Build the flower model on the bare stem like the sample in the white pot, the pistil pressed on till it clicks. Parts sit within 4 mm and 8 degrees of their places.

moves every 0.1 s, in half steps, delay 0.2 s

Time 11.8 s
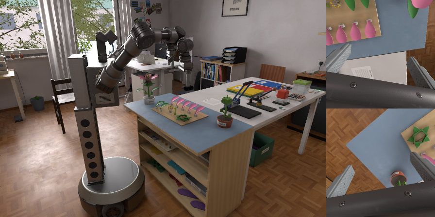C523 R532586552500600500478500598110e476515521 L515587697500600500478500598110e451518702

hold
L498504496500508500500
L494510492500520498500
L489522482500540496500
L483534475500562494500
L477546465500582492500
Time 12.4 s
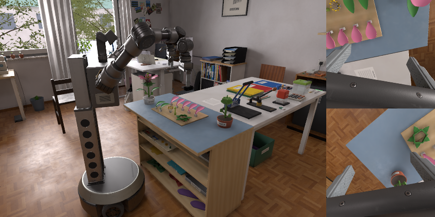C523 R532586552500600500478500598110e476515521 L514589695501600500492500600110e450518705

L473554459498594490460
L470556455496600490460
L470556455494602492461
L470556453492604492500
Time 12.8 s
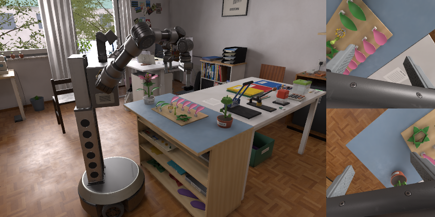C523 R532586552500600500478500598110e476515521 L509599687506600497551499586082e446520714

L470558453490602494500
L468558453490602496500
L466556455490602498500
L464556455490602500500e526534507
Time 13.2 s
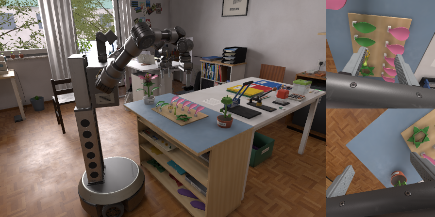C523 R532586552500600500478500598110e476515521 L503611678504599487595500531057e447525720

L466556455490602500500
L469568461490602502500
L475584471490598504500e551550478
L481600485492586504500e557562476
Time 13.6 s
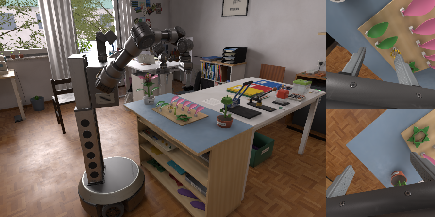C523 R532586552500600500478500598110e476515521 L496625669490598481588500453057e453531718

L490608494494572504500e557576480
L496594500496548502500e546570486
L498568502498524502500e530554493
L500536502
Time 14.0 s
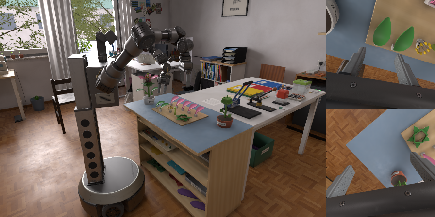C523 R532586552500600500478500598110e476515521 L494643667479597484562500421057e464545714

L498516500
hold
hold
hold
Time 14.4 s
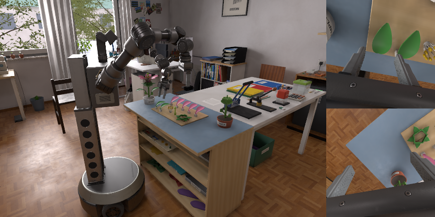C523 R532586552500600500478500598110e476515521 L494648667479596485559500419057e466549714

L500512498
L496528496500502498500
L496542494
L496548496e514540502
L498544498e512546508
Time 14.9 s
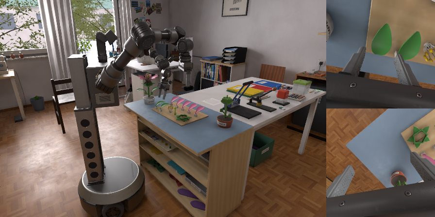C523 R532586552500600500478500598110e476515521 L493652667479597485558500419057e467552714

L498536500e508540510
L500520500
hold
hold
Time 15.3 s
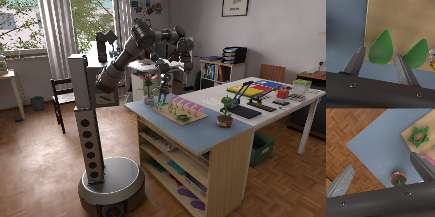C523 R532586552500600500478500598110e476515521 L493660666479597485558500419057e469559715

L500498500500500500476
hold
hold
hold
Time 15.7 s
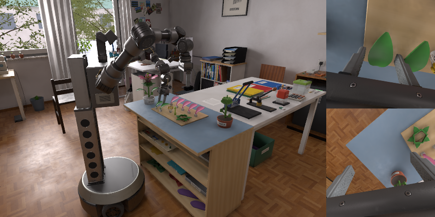C523 R532586552500600500478500598110e476515521 L493660666479597485558500419043e469559715

hold
hold
hold
L500488500500500500496
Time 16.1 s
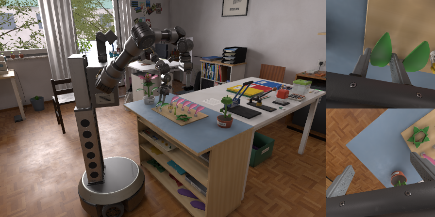C523 R532586552500600500478500598110e476515521 L493660666479597485558500419036e469559715

L500472502
L502452502
L500440500
L500444500
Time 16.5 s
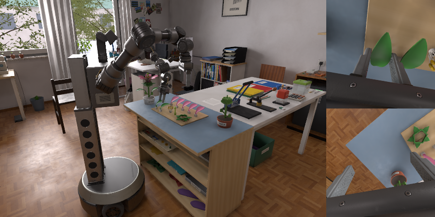C523 R532586552500600500478500598110e476515521 L493655666479597484558499419036e468556716

L498458500
L500478500
hold
hold
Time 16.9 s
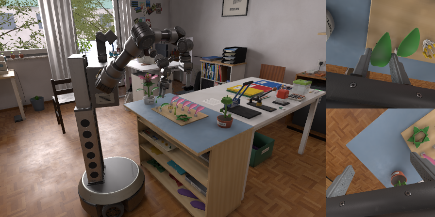C523 R532586552500600500478500598110e476515521 L493646666479597485558500419035e466550716

hold
hold
R498494500 L498494500
R500484500e500486500 L500486500e500480498
R500474500e500474500 L500474500e500468496
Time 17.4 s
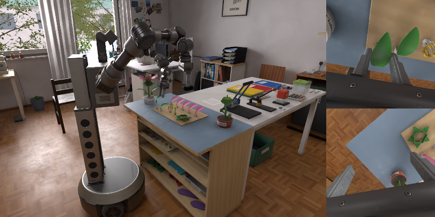C523 R532586552500600500478500598110e476515521 L493646666479597485558500419035e466550716

R500464500e502462498 L500464500e502462498
R498456500e500456500 L498456500e500458500
R500446500e498450502 L500446500e498450500
R498442500e496450506 L498444500e496448500
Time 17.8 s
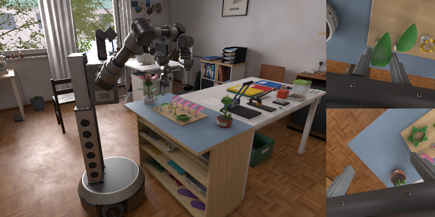C523 R532579552500600500478500598110e476508521 L493639666479597485558500419035e465542716

R498448500e498452504 L500448500e498452500
R500454500e500454502 L500452500e500454500
R500456500e502456500 L500456500e500456500
R502458500e502456498 L500458500e500456500
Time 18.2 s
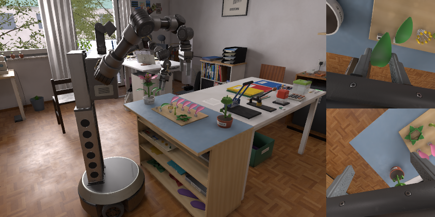C523 R532568552500600500478500598110e476498522 L493628667479597485558500419035e465532716

R500456500e500456498 L500458500e500456500
R498454500e500454500 L500454500e500454500
R498452500e498454500 L498452500e500452500
R500456500e500456500 L498454500e500454500
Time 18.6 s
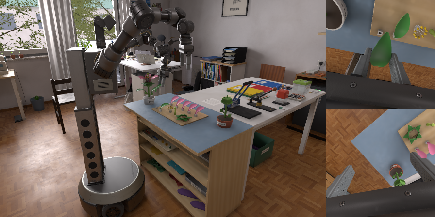C523 R532558552500600500478500598110e476489522 L493618667479597485558500419035e465523716

R500456500e500456500 L500454500e500456500
R500458500e500456500 L500458500e502458500
R500456500e500456500 L500456500e500456500
R500456500e500456500 L498456500e500456500
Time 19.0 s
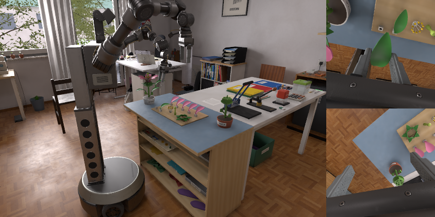C523 R532550552500600500478500598110e476480522 L493610666479597485558500419035e465514716

R500454500e500456500 L500454500e500456500
R498454500e500456500 L500456500e500456500
R500458500e500458498 L500458500e502458500
R500458500e500456498 L500458500e500456500
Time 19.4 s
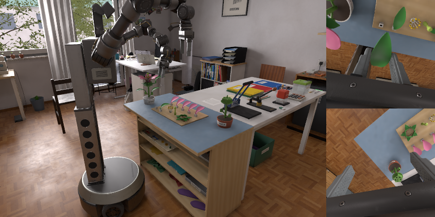C523 R532541552500600500478500598110e476471522 L493602667479597485558500419035e465505716

R500456500e500456500 L500456500e500456500
R500456500e500456500 L500456500e500456500
R500462500e502458496 L500462500e502460500
R498472500e504464494 L498472500e504466500
